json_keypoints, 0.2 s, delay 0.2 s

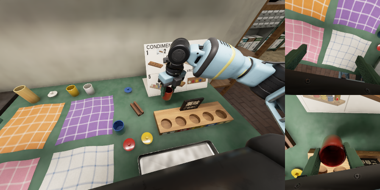R 511 -213 108, 0 0 -100, 25 -97 0, 50. L 359 331 280, -1 0 -100, 0 -100 0, 110. Base. Head -12 48. Camera 206 -16 463, 65 -14 -74, -21 -98 0
{"right": {"points": [510.5, -212.5, 228.0, 502.5, -179.1, 107.9, 519.6, -246.5, 108.2]}, "left": {"points": [359.9, 330.2, 400.0, 359.1, 265.5, 279.8, 358.9, 395.5, 280.2]}, "base": [0.0, 0.0, 0.000], "head": [-0.209, 0.840]}

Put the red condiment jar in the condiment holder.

{"right": {"points": [461.8, -210.8, 249.8, 455.8, -179.8, 129.4, 469.3, -244.0, 130.1]}, "left": {"points": [359.8, 330.2, 399.9, 359.0, 265.5, 279.8, 358.8, 395.5, 280.1]}}
